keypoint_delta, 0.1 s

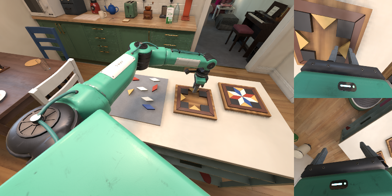R 609 270 -38, 0 100 0, -79 0 61, 110. L 320 528 531, 0 100 0, 22 0 98, 33. Base. Head 38 49. Camera 579, 0 76 65, 100 0 0

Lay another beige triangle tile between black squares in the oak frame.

R500500500501500500501500500 L500502499494500469508500532 B500500500 E500500
